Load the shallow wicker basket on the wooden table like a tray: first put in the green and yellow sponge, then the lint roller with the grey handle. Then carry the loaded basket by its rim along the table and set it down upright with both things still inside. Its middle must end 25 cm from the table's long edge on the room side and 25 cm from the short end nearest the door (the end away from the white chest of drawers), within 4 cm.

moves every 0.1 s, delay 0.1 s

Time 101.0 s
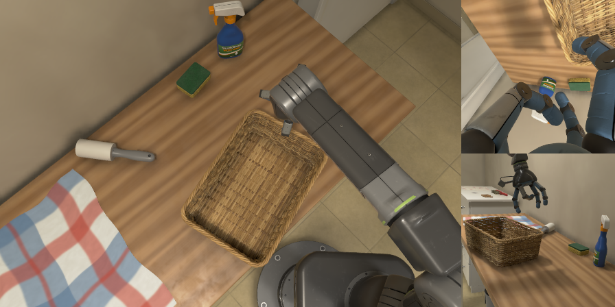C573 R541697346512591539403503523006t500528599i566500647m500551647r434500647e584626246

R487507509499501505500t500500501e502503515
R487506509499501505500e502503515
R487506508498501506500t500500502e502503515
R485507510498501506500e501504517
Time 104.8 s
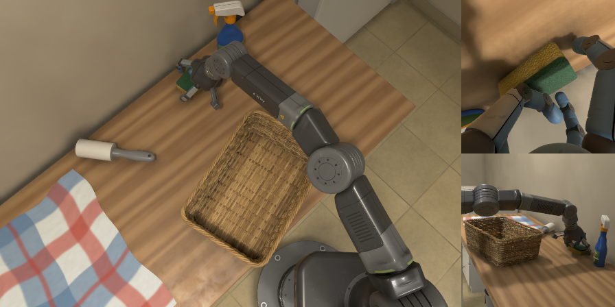C573 R477757391456586524424450540006t500528601i566500647m500551647r434500647e563694306

Ri482500500r518500500
Ri483500499r517500499
Rt500500501i486500500r514500500
hold
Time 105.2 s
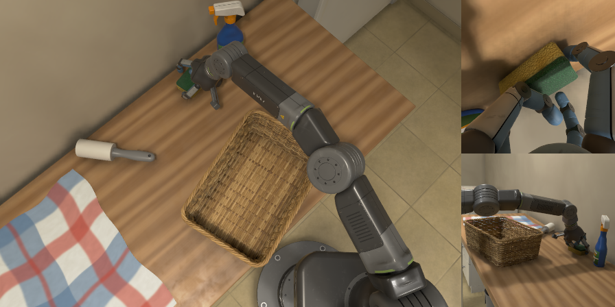C573 R477757391456586524424450540007t500527599i551500647m500551647r449500647e563694306

Rt500501502
Ri492500499r508500499
Ri493500499
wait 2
R500490500
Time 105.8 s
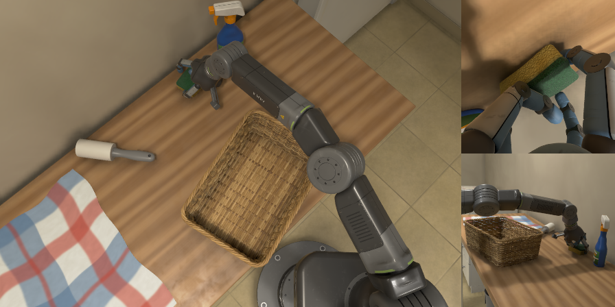C573 R477757391456586524424450540006t500528601i545500648m500551647r455500648e563694306

R500477500
R502459497
R504446494
R507437490
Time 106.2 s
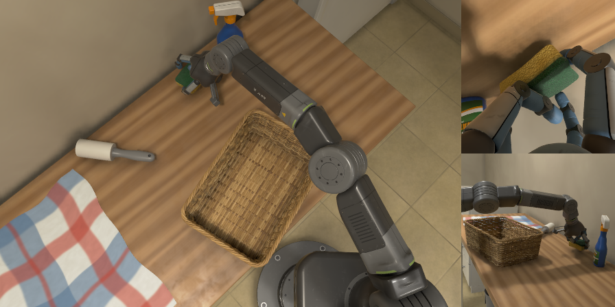C573 R477748390456586524424450540006t500528601i545500648m500551647r455500648e563691306

R509434486
R513438478e529452493
R518446472
R519460470500499500500
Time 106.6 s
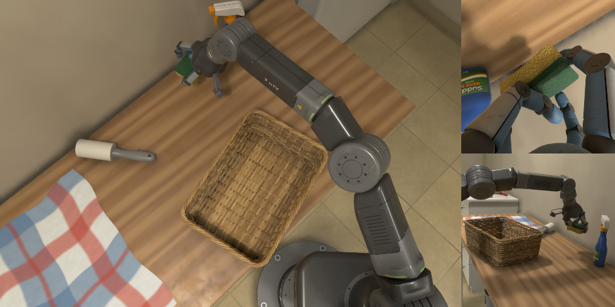C573 R480729386456586524424450540006t500528601i545500648m500551647r455500648e570676304

R517474474500498500500
R511487483
hold
hold
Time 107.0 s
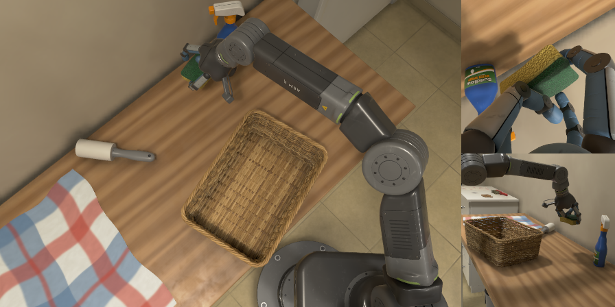C573 R486718377455586523423449539006t500528601i545500648m500551647r455500648e581662301

hold
hold
R505500491499498500500
R512500481500497500500
R522500467500494500500
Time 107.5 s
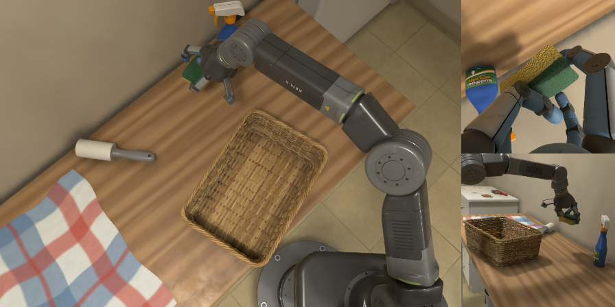C573 R487718375455586522423450539006t500528601i545500648m500551647r455500648e582662300

R530500456500492500500
R535500447500491500500
R537500443500490500500
R538501441499490499500
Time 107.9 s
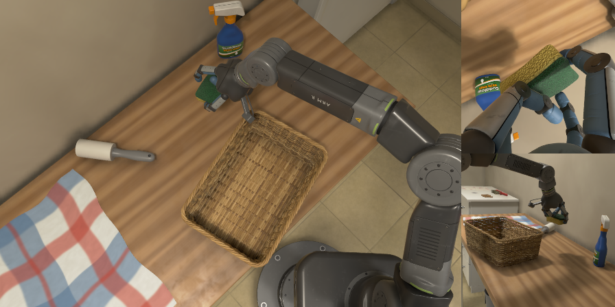C573 R497718361453586519420449531006t500528601i545500648m500551647r455500648e596651294

R539502441499489499500e546477467
R539503440499488499500e548485470
R538506442499488500500e551494475
R535517446499489500500e548501481
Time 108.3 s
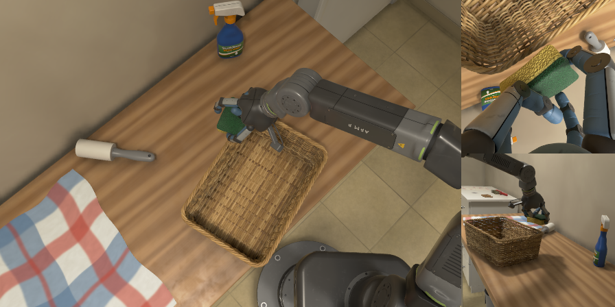C573 R511718341451586513416450521006t500528601i545500648m500551647r455500648e612642283

R530531454499491500500e539505488
R521548467e522508499
R512559481
R505565492
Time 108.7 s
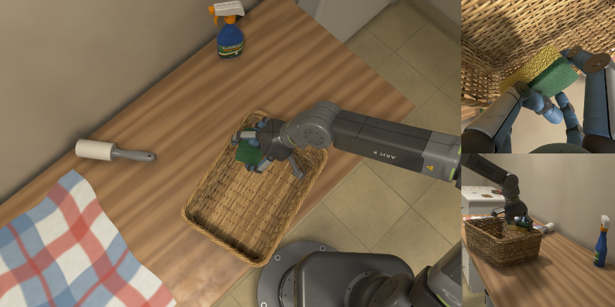C573 R521730326450587508415450513006t500528601i545500648m500551647r455500648e625642278

R501564497
R500554499
R500541499
R501524499
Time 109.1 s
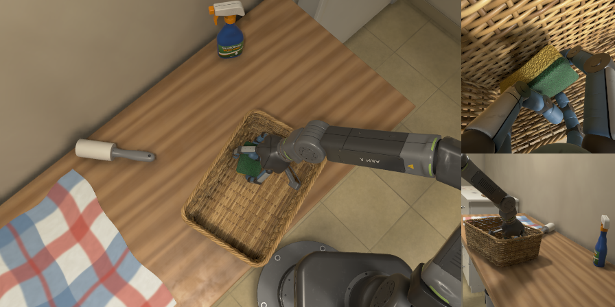C573 R521750325450586507415450513006t500528601i545500648m500551647r455500648e622647285

hold
hold
hold
hold
Ri517500500r483500500
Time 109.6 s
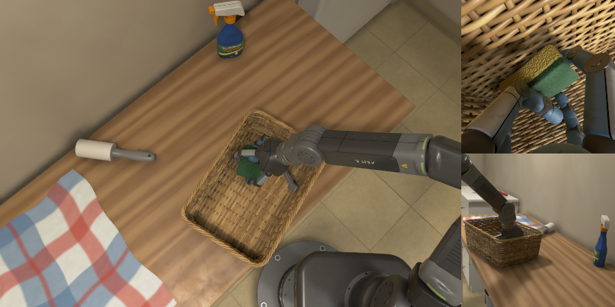C573 R522755325450587507414450513006t500528601i545500648m500551647r455500648e620648288

hold
Ri517500499r483500499
Ri511500499r489500499
Ri506500499r494500499
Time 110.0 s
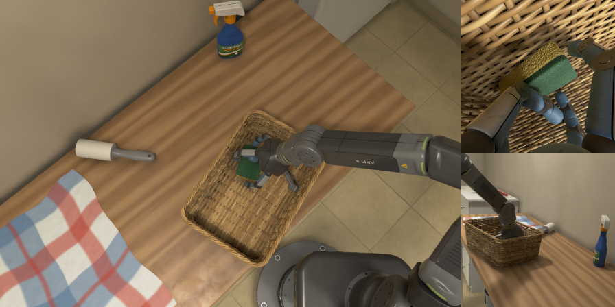C573 R522755325450587507414450513006t500528601i562500648m500551647r438500647e620648288

hold
hold
Rt500500499
Rt500499498
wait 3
R500494500t500500501
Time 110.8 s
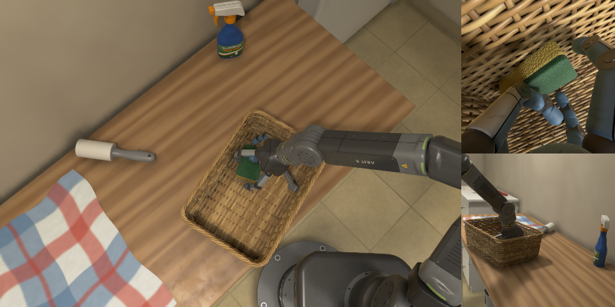C573 R522755325451587507414450513007t500527599i566500647m500551647r434500647e620648288

R500487500
R500477501t500501502
R500471501
R500472500t500500498
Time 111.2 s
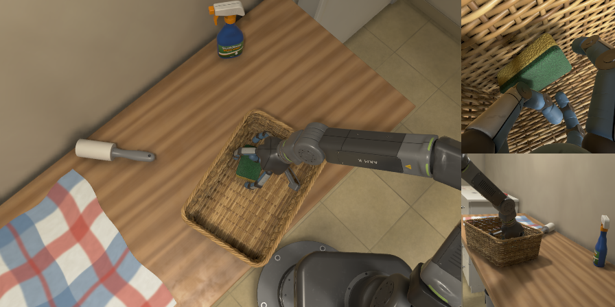C573 R522750325451587507414450513007t500528601i566500647m500551647r434500647e621647286

R500477500
R500486500
hold
hold
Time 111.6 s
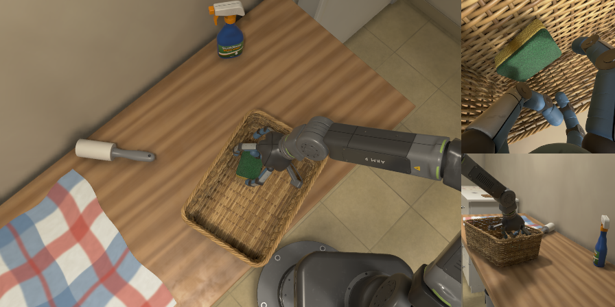C573 R522742325451587507414450513007t500528599i566500647m500551647r434500647e624645282

Rt500500501
Rt500500502
hold
R500495500502498500500t500477530i474500500m500489500r526500500
R500485500504496500500t500442545i479500500m500495500r521500500
R498471500507493499500t500431540i489500499m500502500r511500499
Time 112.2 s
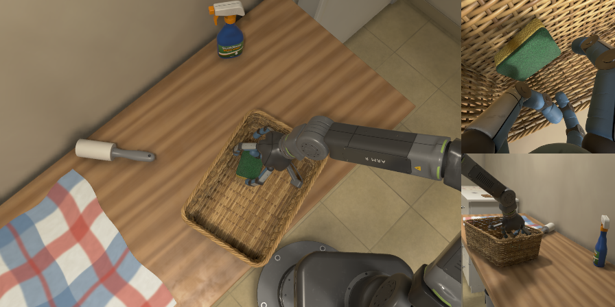C573 R522742325450587507414450513007t500527601i566500647m500550647r434500647e624645282

R494457499510490499500t500438520i506500499m500511500r494500499
R487448500512487498500t500464506
R478445500514485498500t500480501
R466450501515485498500t500493499
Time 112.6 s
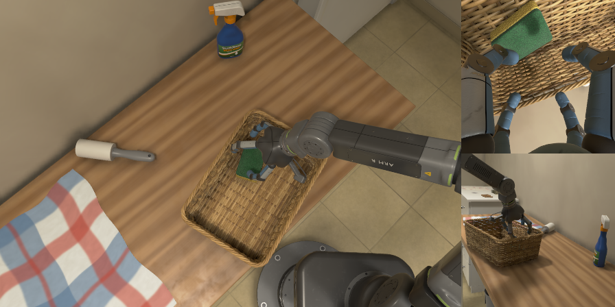C573 R520732325450586511413450501080t500455647i552500647m500551647r448500647e626642277

R454458501514485499500t500498498
R443468501513486499500
R437479502511488499500
R434488501510490499500
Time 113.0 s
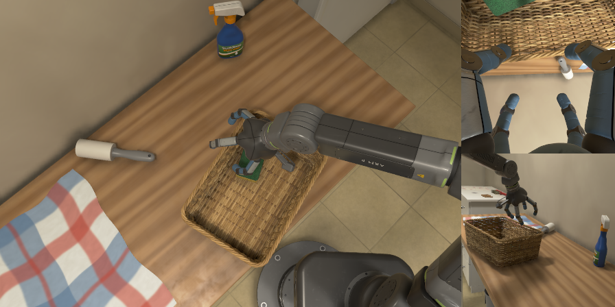C573 R506714325449585517415454475095t500444647i556500646m500555647r444500646e618639277

R433495502509492500500e449508522
R432500501508492500500e448513522
R432505502508492500500e446517522
R432509502509492499500
